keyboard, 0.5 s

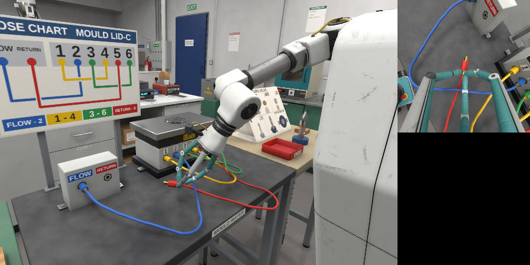R -39 352 586, -51 85 11, 21 0 98, 5, tips 0 -11 201, 5 5 199, -4 7 200. Base. Camera 429, 1 32 95, 100 -4 0

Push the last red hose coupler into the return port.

> a95 s18 k1 e26 l4 x3 thumb 0 2 -1
